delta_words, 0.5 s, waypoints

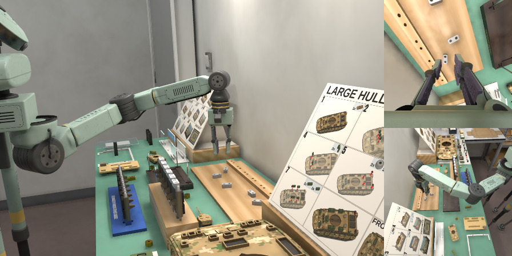R 87 370 1272, -1 100 -1, -98 0 21, 29. Base. Camera 1275, -1 22 98, 100 6 0

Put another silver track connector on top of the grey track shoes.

R right 13 down 52 away 14 tipaway 1 B500500500
